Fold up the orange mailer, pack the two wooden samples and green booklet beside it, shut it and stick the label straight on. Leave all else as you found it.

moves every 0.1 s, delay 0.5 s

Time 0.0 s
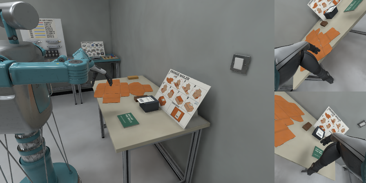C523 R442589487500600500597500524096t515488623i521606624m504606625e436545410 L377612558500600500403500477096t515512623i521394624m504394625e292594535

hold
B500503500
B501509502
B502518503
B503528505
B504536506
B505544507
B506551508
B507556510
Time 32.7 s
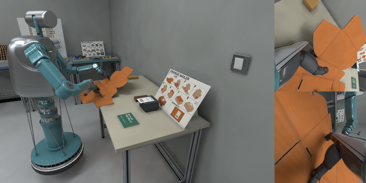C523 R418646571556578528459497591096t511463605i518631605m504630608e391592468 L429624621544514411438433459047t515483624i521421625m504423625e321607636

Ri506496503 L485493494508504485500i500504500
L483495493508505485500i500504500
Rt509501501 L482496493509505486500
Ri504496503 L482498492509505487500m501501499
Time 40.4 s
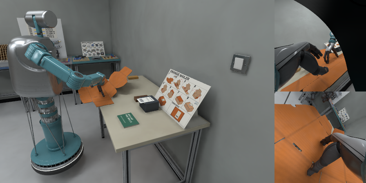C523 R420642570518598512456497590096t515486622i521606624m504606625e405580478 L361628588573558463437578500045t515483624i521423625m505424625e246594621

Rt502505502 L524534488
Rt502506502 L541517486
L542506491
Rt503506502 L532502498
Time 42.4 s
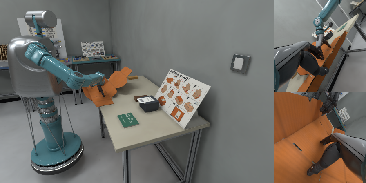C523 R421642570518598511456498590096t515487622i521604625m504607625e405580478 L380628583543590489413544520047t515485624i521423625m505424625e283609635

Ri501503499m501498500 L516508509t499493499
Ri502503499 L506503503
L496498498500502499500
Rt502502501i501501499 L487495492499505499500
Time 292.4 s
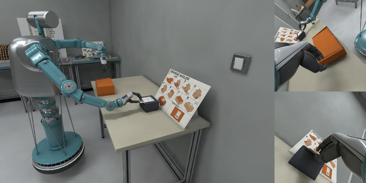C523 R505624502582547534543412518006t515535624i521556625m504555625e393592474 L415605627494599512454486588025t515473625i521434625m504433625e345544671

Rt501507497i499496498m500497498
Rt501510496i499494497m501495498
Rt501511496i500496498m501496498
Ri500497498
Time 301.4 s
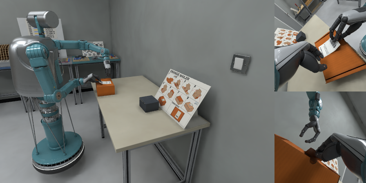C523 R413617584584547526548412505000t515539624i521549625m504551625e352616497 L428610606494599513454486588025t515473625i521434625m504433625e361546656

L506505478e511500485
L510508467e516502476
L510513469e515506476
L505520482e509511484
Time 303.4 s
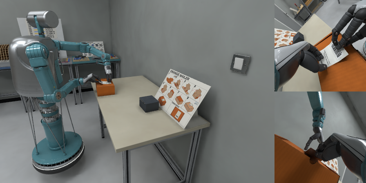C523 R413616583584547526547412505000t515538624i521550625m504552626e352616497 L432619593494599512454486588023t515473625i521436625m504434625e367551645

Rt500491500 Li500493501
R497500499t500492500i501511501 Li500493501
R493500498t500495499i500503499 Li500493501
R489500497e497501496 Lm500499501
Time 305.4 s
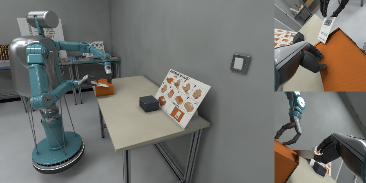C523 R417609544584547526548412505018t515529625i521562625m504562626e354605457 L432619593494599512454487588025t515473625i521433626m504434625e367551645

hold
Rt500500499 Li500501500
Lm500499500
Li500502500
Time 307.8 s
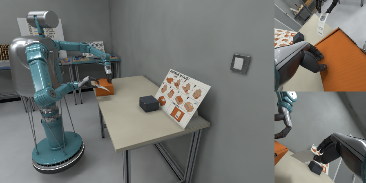C523 R421608536585547525547412505019t515528625i521562625m504562626e372594450 L432619593494599512454487588024t515473625i521434625m504434625e367551645

R494497539499508499500t500499499e499532552 L488488521
R494500541499508499500 L489488521
R493501541498508499500 L490490518
R493500541498508500500t499499500 L491492514500501501500
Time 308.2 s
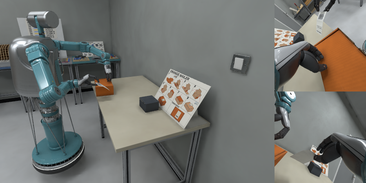C523 R420603539585547524548412504018t515529625i521562625m504562626e377594454 L431616595494599513454486588024t515473625i521435625m504433625e366549648

R494500541499508500500e497512557 L495496508
R494500541499508499500e499506557
R494501541499508499500e495503555
R494501540498508500500t500501501e490501553 L500500500
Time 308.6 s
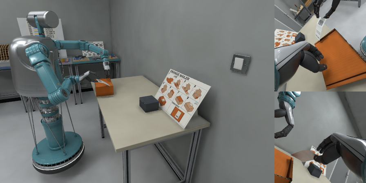C523 R418602555588547513547412500019t515528624i521562625m504562626e375606476 L426611603494599513455486588025t515473625i521434625m504433625e361546656

R494500535499506500500e490498545
R495500528499505500500
R497500516
R499500506
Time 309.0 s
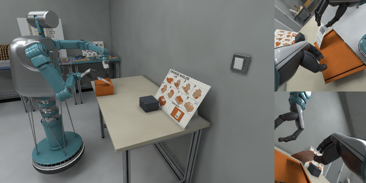C523 R415602574589546499546411496020t515527624i521562625m504562626e373610500 L425610605494599513456486589025t515473625i521434625m504433625e360545657

hold
hold
hold
hold
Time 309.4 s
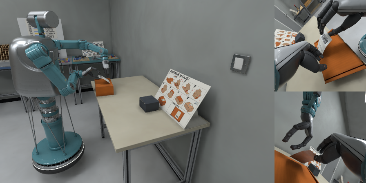C523 R413602583589545493545411494019t515528625i521562625m504562626e369609516 L425610605494599513456486589025t515473625i521434625m504433625e360545657

hold
hold
R501505500499500500500t501500499
R501510501498499500500
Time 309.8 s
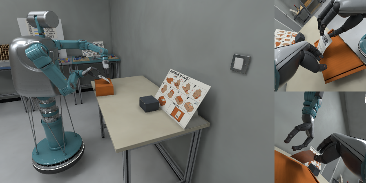C523 R413602583589546493545411494019t515528625i521562625m504562626e369609516 L425610605494599513456486589025t515473625i521434625m504433625e360545657

R498512500498499501500t501499500
R494512498499500503500t500499500
R494511498499500505500
R496511499498500505500
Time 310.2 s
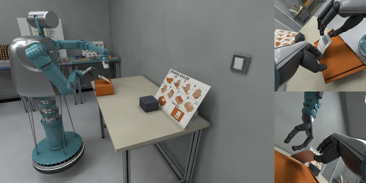C523 R414603583589545493545411495019t515529624i521562625m504562626e369609515 L425610605494599513456486589025t515473625i521434625m504433625e360545657

R498511500498500505500
R498512500498500505500
R499512500499500505500e499500500
R500511500499500505500
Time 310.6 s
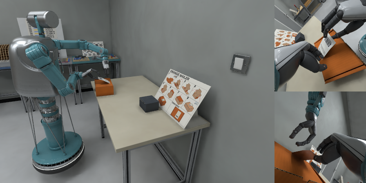C523 R412608583587549493549413497019t516528624i521562625m504562626e367610514 L425610605494599513456486589025t515473625i521434625m504433625e360545657

R500507500t499501500
hold
hold
hold
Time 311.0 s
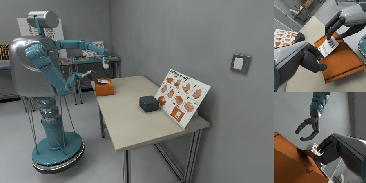C523 R411614583583555491555417499020t515528624i521562625m504562626e366611514 L425610605494599513456486589025t515473625i521434625m504433625e360545657

L501500499
L503502491498500499500
Rt500500501 L507505481496500498500
L511509468495500497500e511508484
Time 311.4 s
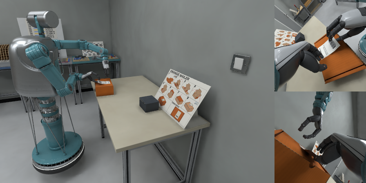C523 R411615583582557491557418500019t515528624i521562625m504562626e365611514 L425610605494599513456486589025t515473625i521434625m504433625e360545657

L514512461494500496500e514511479
L511517471495500497500e510514483
L505522487
L501519497
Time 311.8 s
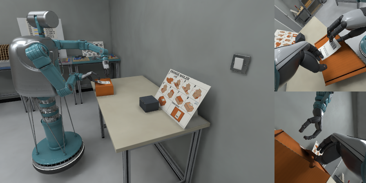C523 R411615583582557491557418500019t515528624i521562625m504562626e365611514 L426611601495599510456489589025t515473625i521434625m504433625e361547656

Rt499499499 L500514499
L500508500
L499507502500500500500i500497501
R501500500t499499500
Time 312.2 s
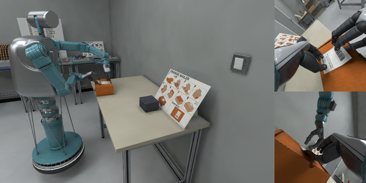C523 R411615583582557491557418500019t516528625i521562625m504562626e365611514 L430617590498600504455495589025t515473625i521434625m504433625e365552649

L499505502i500496501
L499500501t500499499i500495501m500499501
Rt499500500 L498495501
L492492499i500496501
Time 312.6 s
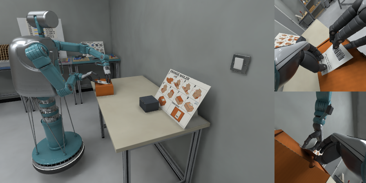C523 R411615583582557491557418500020t515528624i521562625m504562626e366611514 L431620589499600503455497589023t515473625i521436625m504434624e365554648

Rt499501500 L485491496t500501500i500501500
Rt500501500 L481496495m500501500
L483503495e495494508
L489508497
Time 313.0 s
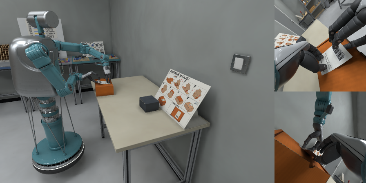C523 R411615583582557491557418500020t515527624i521562625m504562626e366611514 L430619589499600503455497589025t515472624i521432626m504433625e365554649

L496510499i500501500
L499510500
Rt500501500 L500509500
hold
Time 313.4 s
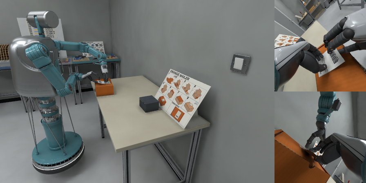C523 R411615583582557491557418500019t514528624i521562625m504562626e366611514 L423618587499600504455496589025t515473624i521433626m504434625e363551653

hold
L499508502i500497501m500498501
L499508502m500497501
hold
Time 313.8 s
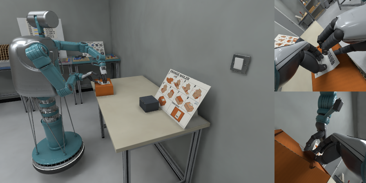C523 R411615583582557491557418500020t515528625i521562625m504562626e366611514 L423620587500600503455498589023t515473624i521436625m504435625e362552653

Rt500501500 Li500496501m499496501
Rt500502500
Rt500503500
Li500495501
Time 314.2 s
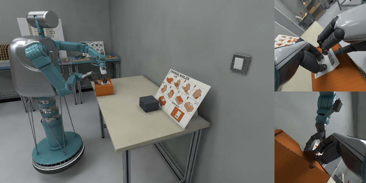C523 R411615583582557491557418500019t515528625i521562625m504562626e366611514 L423620587500600502455498589023t515473624i521436625m504435625e362552653

R500501500
R498500499
R497500499 Li500495501m500497502
R496500499
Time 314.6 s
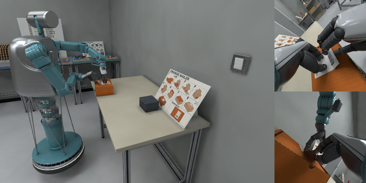C523 R411615583582557491557418500017t515530625i521562625m504562626e366611514 L423620587500600502455498589023t515473624i521435625m504434625e362552653

R496500499 Li500494501
R496500499 Li500494502m501497502
R496500499
R496500499 Li500494502m501496502
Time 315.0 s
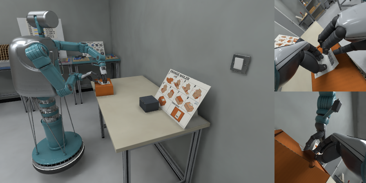C523 R410615582582557491557418500016t515531625i521562625m504562626e365611514 L423620587500600502455498589024t515473624i521435625m504434625e362552653

R498500499
Li500493501m500497502
hold
hold
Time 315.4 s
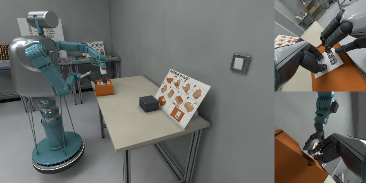C523 R408615582582557491557418500016t515531625i521562625m504562626e364611513 L423620587500600502455498589024t515473624i521435625m504434625e362552653

hold
hold
R501501500
Li501494502
Lm499496502
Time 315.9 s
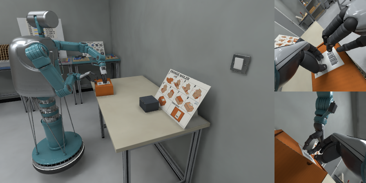C523 R407615582582557491557418500016t515531625i521562625m504562626e364611513 L423620587500600502455498589024t515473624i521434625m505434625e362552653

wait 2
R502490497e498501497
R504480492500499500500e495504490
R509480476501495500500e494508467 Li500494501
R516486459501490499500e504506442 L499508501
R519490448502487497500e515498425 L499503500i500494501m500497502
R520493446502486497500e521487419 L498497500
R520494446502486497500 L490494497m500498501
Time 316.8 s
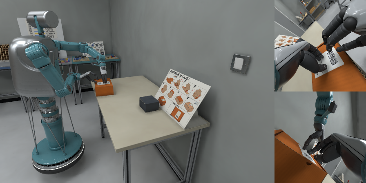C523 R407611580582557492557418500016t515531625i521562625m504562626e363612512 L423620587500600502455498589025t515473624i521434626m504433625e362552653

R520494446502486497500 L483494495i500502499
R519494447502486497500 L483500495i500505499m500502499
R518495449502487498500 L489508497i500505499m500503499
R515496458501489498500 L494512499
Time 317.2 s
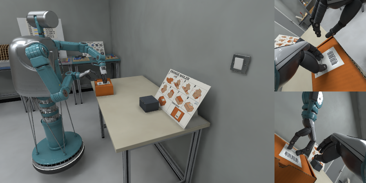C523 R415606561583555507554416508016t515531625i521562625m504562626e367611483 L422619587499600503455497589028t515473624i521429627m504432627e362551653

R512497469501492499500 L498510500m500501499
R506499484 L499508501
R503500495
hold
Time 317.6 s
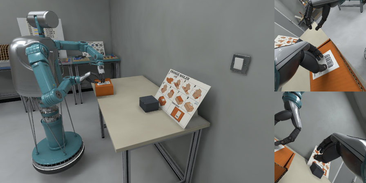C523 R422603543582552524549414515016t515531625i521562625m504562626e373593450 L417618585499600504455496589027t515473624i521431626m504432626e361550656

R501500500 L498506502
L498501502
L497496501
L491493498m501499501e499490503
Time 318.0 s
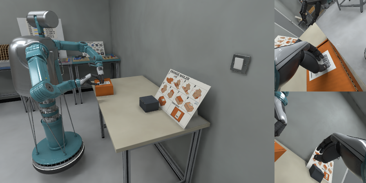C523 R425602532580551533547414519016t515531625i521562625m504562626e373582440 L416620585500600503455498589024t515473624i521434625m504435625e360551656

L486492496
L486500496
L491508497m500501500
L496512499m499501499
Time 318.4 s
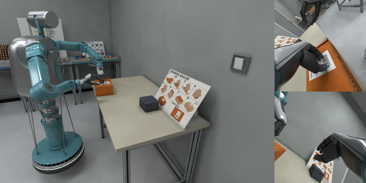C523 R426602532580551532547414518016t515531625i521562625m504562626e373582440 L416620585499600503455497589025t515473624i521433625m504434625e360551656

L499510499
L500507501
hold
hold
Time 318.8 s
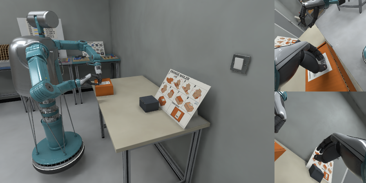C523 R425602532580550532547414519016t515531625i521562625m504562626e373582440 L411619584499600504455496589025t515473624i521434626m505433626e359549657

Lm500498501
L499501502
L499495503i500498500
L498489511i500498500
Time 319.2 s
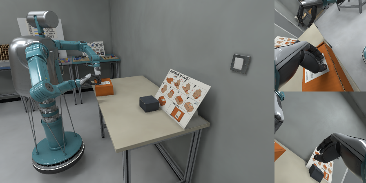C523 R425602532580550532547414518016t515531625i521562625m504562626e373582440 L410620583500600503455497589024t515473624i521435625m504435625e359550657

L496485521500500500500i500499500
L492485536i500501500m500501500e476491525
L489486548499500500500i500501500e468492530
L488487554e463494531
L487487554499500500500e461497528
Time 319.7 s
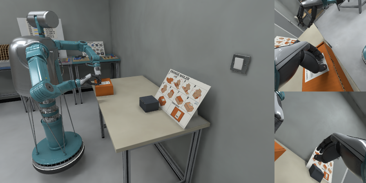C523 R426602532580551532547414518016t515531625i521562625m504562626e373582440 L410618585499600503455496589025t515473624i521433625m504433625e358548659

L488487554499500500500e461499524
L488488552499500500500e464499519
L491490543499500500500e473498513
L494493531e482497508
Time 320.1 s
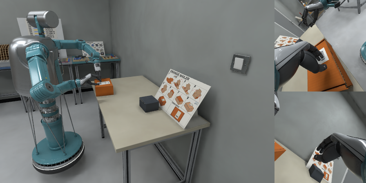C523 R426602532580550532547414518016t515531625i521562625m504562626e373582440 L406613600499600502455498589025t515473624i521434625m504434625e346545670

L497496516
hold
hold
L500501500
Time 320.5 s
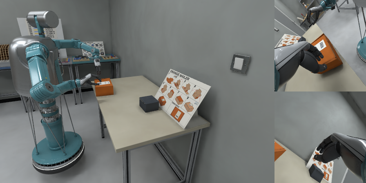C523 R425602532580550532547414519016t515531625i521562625m504562626e373582440 L401607624500600500455500589025t515473624i521434625m504434625e331545679

hold
R501498496t500495500i500505500m501505500 L496499503t500506500i500494500m500493500
R502493488t500489500i500511500m501511500 L490496507t500512500i500488500m500488500
R503487477t500485500i500515500m500515500 L481491513t500516500i500484500m500484500
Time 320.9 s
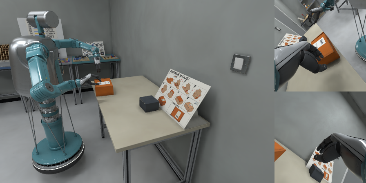C523 R426602532580550532547414519016t515531625i521562625m504562626e373582440 L400606628500600500455500589025t515473624i521434625m504434625e328544680

R505481466t500483500i500517500m500517500 L471488519t500515500i500485500m500485500
R505480464t500485500i500515500m500515500 L469487521i500491500m500491500
R504483471500500499500 L476490517
R503490482 L486494510
L494498504
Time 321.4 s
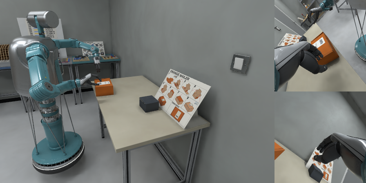C523 R426599527580551532547414519035t515522625i521572625m504572626e373576436 L396604631500600501455500589046t515483624i521422625m504422626e324544681

R501499498
L500500500
hold
hold
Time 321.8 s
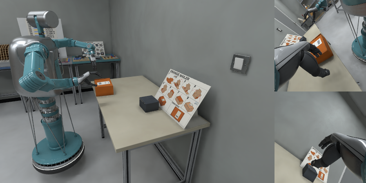C523 R428592515580550533546413519064t515507625i521587625m504587626e372559428 L386600638500600500455500589065t515493624i521414625m504414626e311543684

hold
hold
hold
hold
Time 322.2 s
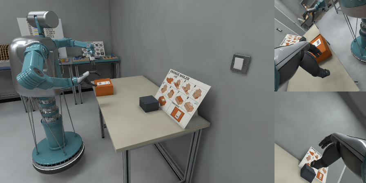C523 R428592515580550532546413519065t515507625i521587625m504587626e372559428 L385600638500600500455500589065t515493624i521414625m504414626e311543684

hold
hold
hold
hold
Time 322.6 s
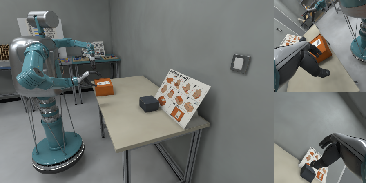C523 R428592515580550532546413519065t515507625i521587625m504587626e372559428 L385600638500600501455500589065t515493624i521414625m504414626e311543684

hold
hold
hold
hold
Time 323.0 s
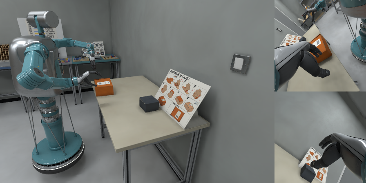C523 R428592515580550532546413519065t515507625i521587625m504587626e372559428 L385600638500600501455500589065t515493624i521414625m504414626e311543684

done
